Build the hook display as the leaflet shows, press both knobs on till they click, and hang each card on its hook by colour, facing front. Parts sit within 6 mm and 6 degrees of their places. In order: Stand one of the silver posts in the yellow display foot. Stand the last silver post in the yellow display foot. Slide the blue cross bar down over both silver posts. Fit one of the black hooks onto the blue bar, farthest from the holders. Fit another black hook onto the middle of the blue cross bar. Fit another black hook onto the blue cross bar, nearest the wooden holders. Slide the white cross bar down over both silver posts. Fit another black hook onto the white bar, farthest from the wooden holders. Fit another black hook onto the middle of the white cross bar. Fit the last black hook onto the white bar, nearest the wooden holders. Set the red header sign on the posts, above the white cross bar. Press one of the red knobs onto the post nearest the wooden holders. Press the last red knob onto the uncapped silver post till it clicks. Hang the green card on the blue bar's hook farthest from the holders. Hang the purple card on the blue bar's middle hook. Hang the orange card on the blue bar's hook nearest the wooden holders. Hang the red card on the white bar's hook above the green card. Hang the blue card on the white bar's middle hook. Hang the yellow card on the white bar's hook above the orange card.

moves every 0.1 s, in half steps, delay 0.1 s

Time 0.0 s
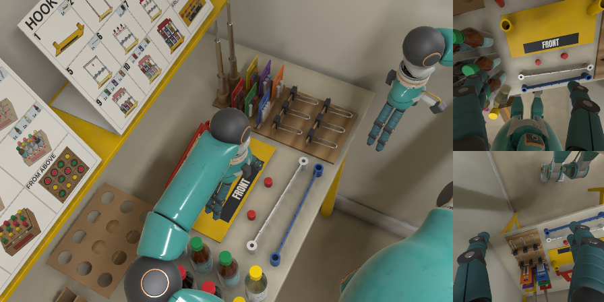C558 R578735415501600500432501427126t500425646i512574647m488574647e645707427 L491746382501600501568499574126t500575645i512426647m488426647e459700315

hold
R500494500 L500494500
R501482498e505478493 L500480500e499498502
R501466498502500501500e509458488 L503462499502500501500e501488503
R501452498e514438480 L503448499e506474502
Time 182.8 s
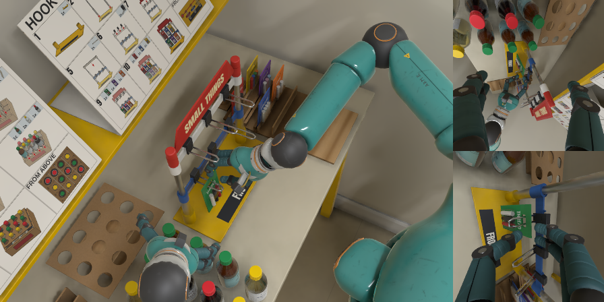C558 R482756396436574520433434534019t500481646i512517646m488517647e569699438 L464722345494576565412465533126t500575645i512426647m488426647e471688233

R557476490496500488500
R561484513493502480500
R567496543490502477500
R571506568488502476500
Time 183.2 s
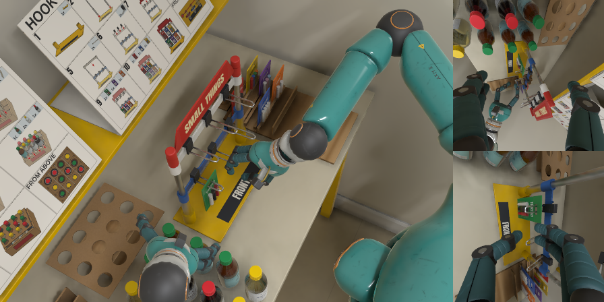C558 R495752396444581518427442536019t500481646i512517646m488517647e575693440 L464722345494576565412465533126t500575645i512426647m488426647e471688233

R563512586489502479500
R549514596492502482500e586474509
R537514604495502485500
R527512609495502490500
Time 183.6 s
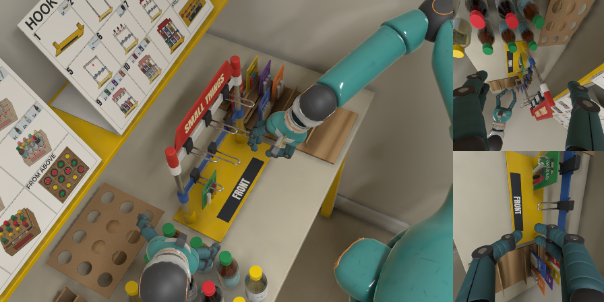C558 R507755415457589512420456541019t500481646i512517646m488517647e594687444 L464721345494576565412465533126t500575645i512426647m488426647e471688233

R522514611495502490500
R516508609497502490500
R510504609497500490500
R507502612497500490500
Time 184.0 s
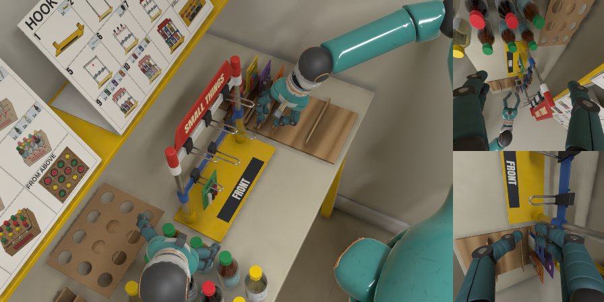C558 R512757438464593510418463544019t500481646i512517646m488517647e605686444 L464722345494576565412465533126t500575645i512426647m488426647e471688233

R504502613497500492500
R503500610497500492500
R501500610497502490500e470508501
R500500611497502490500
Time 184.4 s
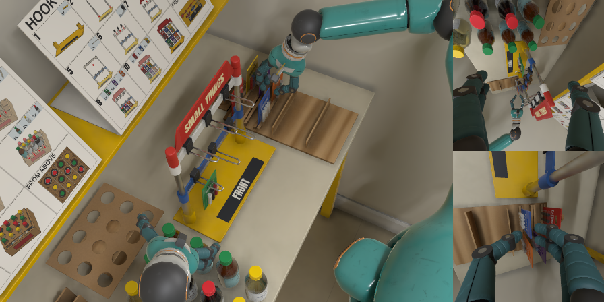C558 R513757462470595507416470545019t500481646i512517646m488517647e604688444 L464722345494576565412465533126t500575645i512426647m488426647e471688233

R498502611499500491500
R497502604498500493500
R497506580498502493500
R498508555
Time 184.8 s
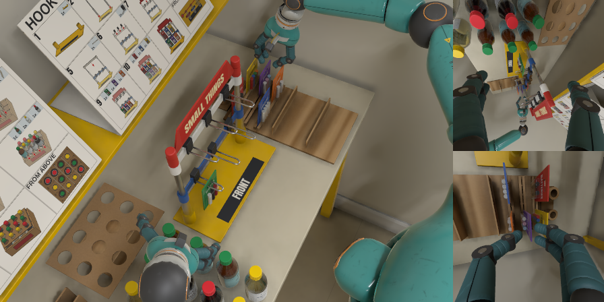C558 R513758484476597504414477546019t500481646i512517646m488517647e592692444 L464722345494576565412465533126t500575645i512426647m488426647e471688233

R499504530
hold
R501500503501500498500
hold
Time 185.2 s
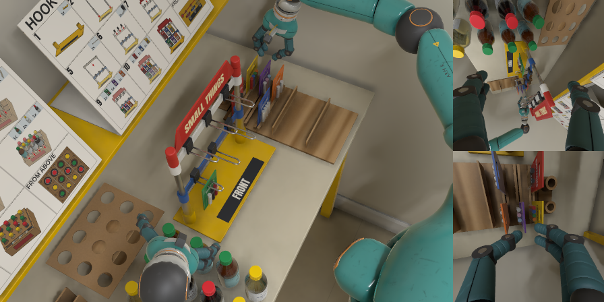C558 R513759490478597504414478546019t500481646i512517646m488517647e586695443 L464722345494576565412465533126t500575645i512426647m488426647e471688233

hold
hold
hold
R496524499t500501500m500499500
R495546496502500501500t500504499i500497499m500497499
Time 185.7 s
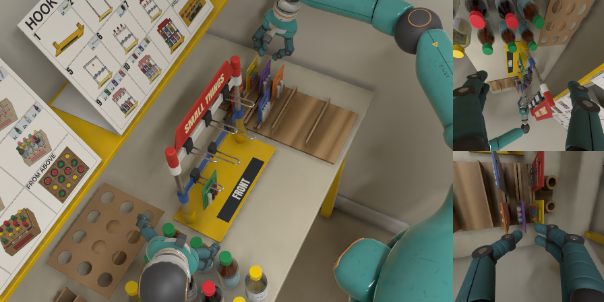C558 R513759490478598504414479546019t500481646i512517646m488517647e585695443 L464722345494576565412465533126t500575645i512426647m488426647e471688233

R495550496t500501500i500500501m500499500
R496536499i500499500
R498522499
hold
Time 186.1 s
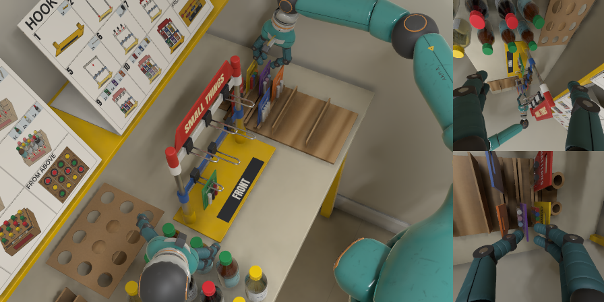C558 R512768489478597505414478546016t500483645i512517647m488516647e585699443 L464722345494576565412465533126t500575645i512426647m488426647e471688233

hold
hold
Rt500505500i500495500m500495500
hold
Rt500505500i500495500m500495500
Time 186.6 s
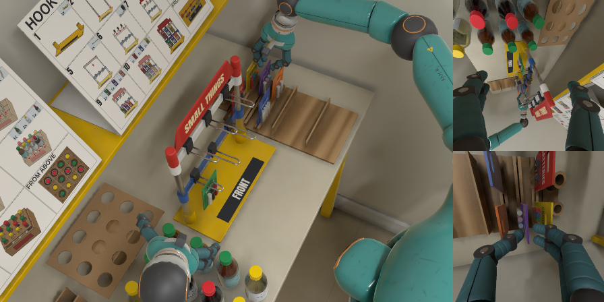C558 R512769489478597505414478546014t500484646i512515646m488515647e584700443 L464722345494576565412465533126t500575645i512426647m488426647e471688233

Rt500505500i500495500m500495500
Rt500505500i500495500m500495500
Rt500505500i500495500m500494500
Rt500501500i500495500m500495500
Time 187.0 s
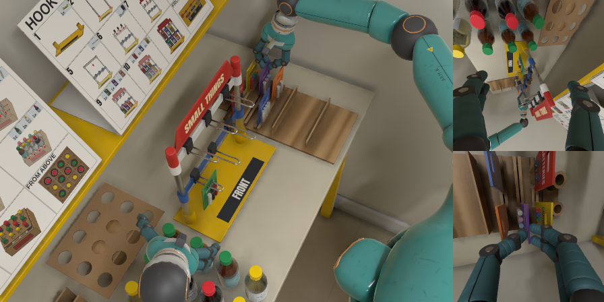C558 R512769489478597505414478546001t500491646i512509647m488509647e584700443 L464722345494576565412465533126t500575645i512426647m488426647e471688233

Rt500506497i500496498m500496498
Rt500512494i500492496m500492496
Rt500517491i500489494m500489494
R500496500
R500488500t500516492i500488495m500488494
R500474500
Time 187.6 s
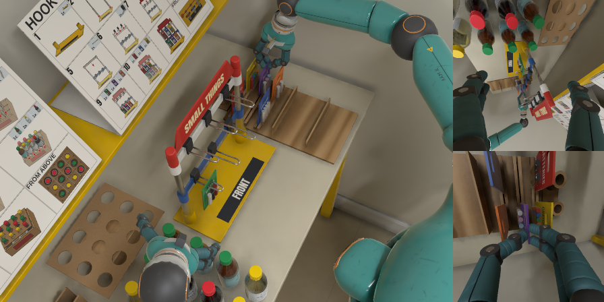C558 R512769489478597505414478546000t500492645i512507646m488507647e585700443 L464722345494576565412465533126t500575645i512426647m488426647e471688233

R501462498e504474500
R501452498
R503452499
R504446495
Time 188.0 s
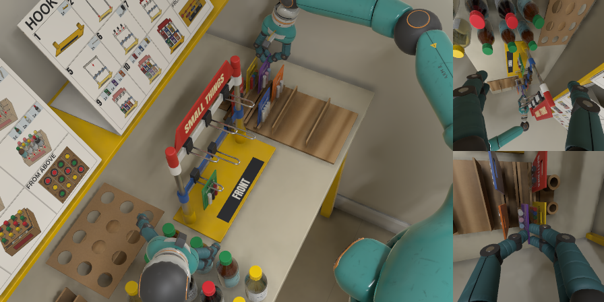C558 R512761489478597505414478546000t500492645i512507647m488507646e585695443 L464722345494576565412465533126t500575645i512426647m488426647e471688233

R503430486
R505422470499500502500
R505420448
R506430427501500503500
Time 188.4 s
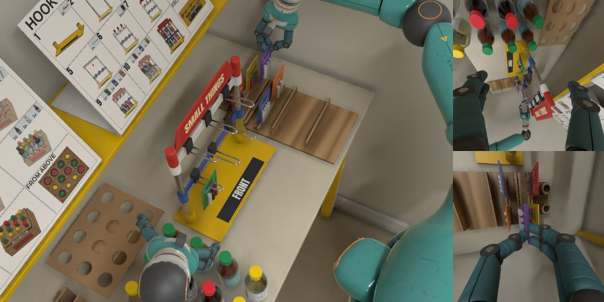C558 R513747486477597505414477546000t500492645i512507647m488507646e589689443 L464722345494576565412465533126t500575645i512426647m488426647e471688233

R509446409
R514472401501500503500e557470496
R516496397500500504500
R518516398
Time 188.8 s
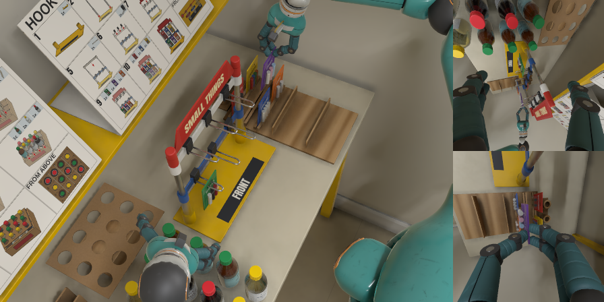C558 R514736470476597507415475546000t500492645i512507647m488507646e601681443 L464722345494576565412465533126t500575645i512426647m488426647e471688233

R517532399499500502500
R512542402499500502500
R506548401499500502500
R493550405499500502500
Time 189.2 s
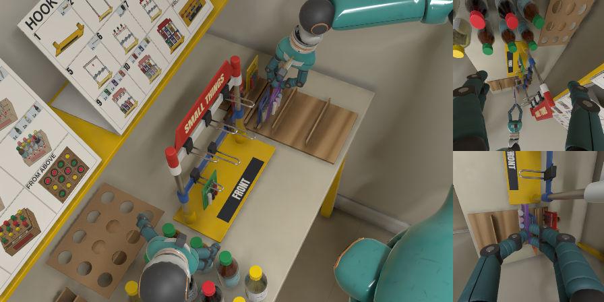C558 R518741446473596508416472546000t500492645i512507647m488507646e608680442 L464722345494576565412465533126t500575645i512426647m488426647e471688233

R480548407499500502500e462512505
R469546409e443512504
R457540411499500502500
R448532418
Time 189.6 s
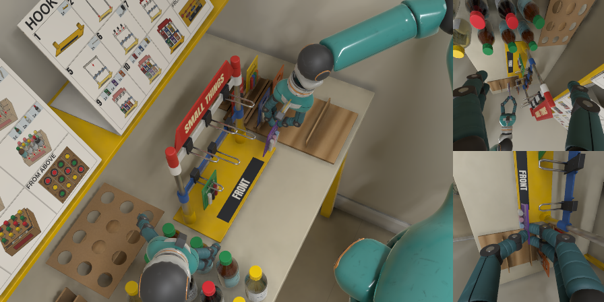C558 R514752426472596508416471546000t500492645i512507647m488507646e601683443 L464722345494576565412465533126t500575645i512426647m488426647e471688233

R442530427
R446522445499500502500
R456512470
R472506489
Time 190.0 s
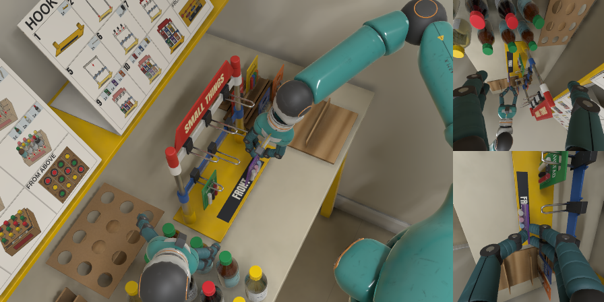C558 R503758410471595508416471546000t500492645i512507647m488507646e584688442 L464722345494576565412465533126t500575645i512426647m488426647e471688233

hold
hold
R500500500502500501500
hold
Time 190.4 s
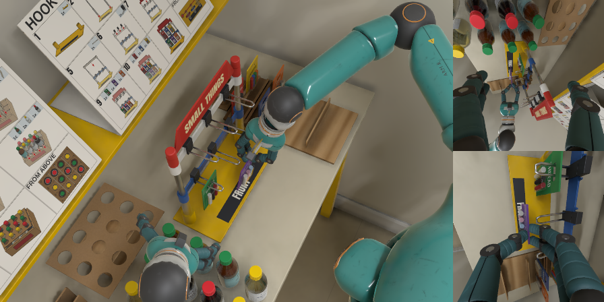C558 R499759409470595508416470546000t500492645i512507647m488507646e580689441 L464722345494576565412465533126t500575645i512426647m488426647e471688233

hold
hold
R492500505499500502500i500487494
R482500508500502506500
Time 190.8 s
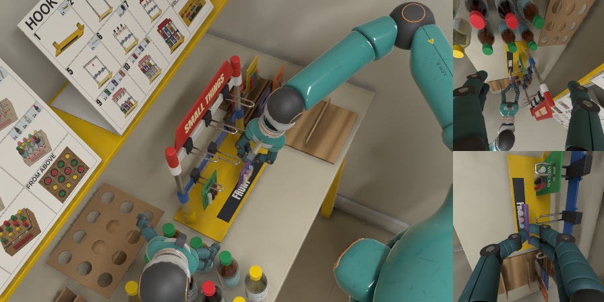C558 R499759409470595509416470546000t500492645i512507647m488507646e580689441 L464722345494576565412465533126t500575645i512426647m488426647e471688233

R482500508503500510500
R484500509506500511500
R484502509508500514500
R484504509509500516500
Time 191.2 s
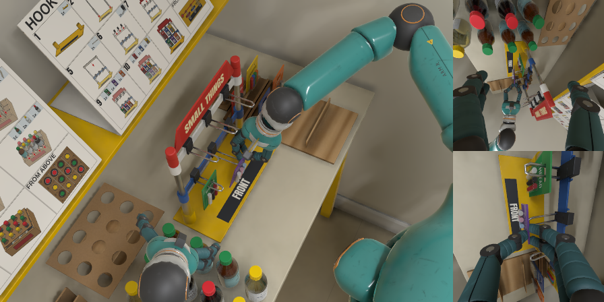C558 R495759411465593511419464545000t500492645i512507646m488507646e580690441 L464722345494576565412465533126t500575645i512426647m488426647e471688233

R483504511512498520500e507502503
R483506511513496522500
R482506513512496524500
R482508513512496524500
